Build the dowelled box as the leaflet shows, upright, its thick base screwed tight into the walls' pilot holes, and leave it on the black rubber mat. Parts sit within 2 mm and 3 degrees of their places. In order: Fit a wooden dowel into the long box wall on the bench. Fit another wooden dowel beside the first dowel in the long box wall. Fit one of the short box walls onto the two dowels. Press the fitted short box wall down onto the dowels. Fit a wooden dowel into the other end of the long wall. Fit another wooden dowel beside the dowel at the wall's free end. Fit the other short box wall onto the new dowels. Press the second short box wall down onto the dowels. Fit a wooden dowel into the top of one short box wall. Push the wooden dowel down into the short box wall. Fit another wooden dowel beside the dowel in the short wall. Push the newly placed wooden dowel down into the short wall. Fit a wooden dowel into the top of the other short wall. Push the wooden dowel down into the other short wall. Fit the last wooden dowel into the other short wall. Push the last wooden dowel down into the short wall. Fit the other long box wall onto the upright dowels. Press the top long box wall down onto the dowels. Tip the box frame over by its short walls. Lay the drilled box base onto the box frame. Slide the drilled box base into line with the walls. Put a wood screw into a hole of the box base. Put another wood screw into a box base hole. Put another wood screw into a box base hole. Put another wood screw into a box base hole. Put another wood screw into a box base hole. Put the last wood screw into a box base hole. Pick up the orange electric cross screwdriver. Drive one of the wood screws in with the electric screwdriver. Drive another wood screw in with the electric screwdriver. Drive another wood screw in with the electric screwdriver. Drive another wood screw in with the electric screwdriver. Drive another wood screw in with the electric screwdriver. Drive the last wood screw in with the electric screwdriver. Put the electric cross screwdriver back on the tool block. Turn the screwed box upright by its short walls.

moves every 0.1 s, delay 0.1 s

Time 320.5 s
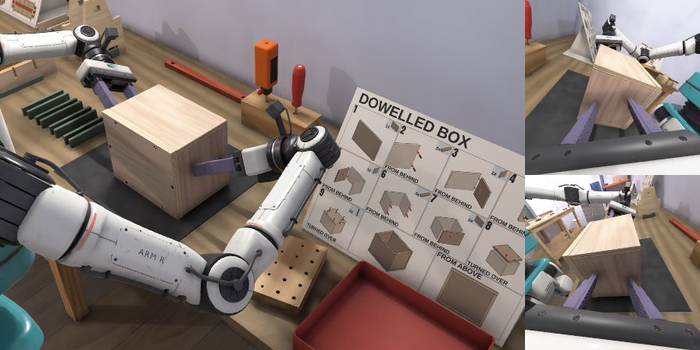C540 R475676468424551541562535571070e486657378 L433676503554536424444448435070e343635504

R491483505511500493500 L508483492508500491500
R491484505514500491500 L508484492511500488500
R491484504516500490500 L507484491513499486500
R490485504516500490500 L507484490513499486500
R490487504516500490500 L507486490513500486500e478499501
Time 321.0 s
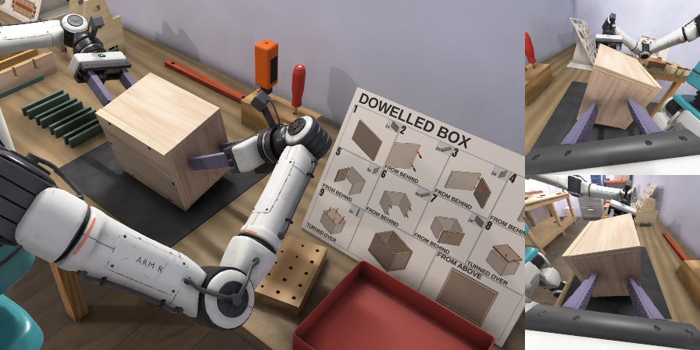C540 R475670468433554551565510575070e486658371 L433670503560541432437471428070e331633506

R491488505517499490500 L507488491513500486500e480499500
R491490504516499490500 L507489490513500486500
R490492503516499490500 L507490490513500486500
R490494503516499490500 L506492489512500486500
R490495503516499489500 L506493490512501486500
